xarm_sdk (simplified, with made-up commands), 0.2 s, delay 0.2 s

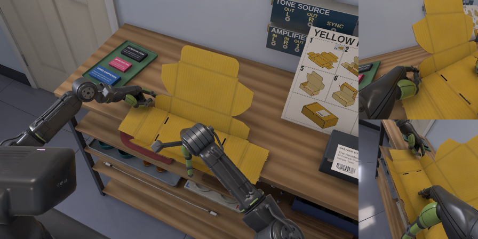R 485 -37 803, -4 -4 -100, 81 58 -6, 96, tips 21 -18 120, 21 105 125, 2 105 125, -13 107 122, -28 104 102. L 591 185 788, 2 -55 -84, -97 18 -15, 0, tips 32 -78 94, 28 -110 121, 5 -40 64, -10 -38 59, -22 -37 54. Base. Camera -51 -345 1704, 55 34 -76, 47 -88 -6
right.set_servo_cartesian([484.9, -36.7, 802.6, -176.7, 0.2, 125.6])
right.set_gripper_position(850)
right.move_thumb(21.4, -18.1, 119.9)
right.move_index(21.3, 104.9, 124.5)
right.move_middle(2.5, 105.2, 124.7)
right.move_ring(-12.5, 107.0, 121.6)
right.move_little(-28.1, 104.4, 102.2)
left.set_servo_cartesian([591.4, 185.2, 788.1, -170.0, -31.7, -106.1])
left.set_gripper_position(0)
left.move_thumb(32.3, -78.3, 94.4)
left.move_index(28.4, -109.9, 121.4)
left.move_middle(5.2, -40.3, 63.7)
left.move_ring(-9.9, -37.7, 58.6)
left.move_little(-22.1, -37.3, 54.4)
base.move(0.0, 0.0, 0.0)

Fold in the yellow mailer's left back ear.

right.set_servo_cartesian([487.2, -42.0, 792.2, -175.4, -0.1, 128.2])
right.set_gripper_position(848)
right.move_thumb(8.4, -14.9, 119.7)
right.move_index(21.4, 105.4, 124.5)
right.move_middle(4.5, 108.2, 125.9)
right.move_ring(-12.6, 106.7, 121.6)
right.move_little(-28.2, 104.3, 102.2)
left.set_servo_cartesian([549.7, 159.0, 800.9, -169.2, -29.6, -105.4])
left.move_thumb(33.2, -77.9, 95.1)
left.move_index(28.4, -110.4, 121.1)
left.move_middle(5.1, -40.2, 64.3)
left.move_ring(-10.0, -38.1, 58.8)
left.move_little(-21.7, -37.5, 55.3)
base.move(0.3, 0.0, 0.0)
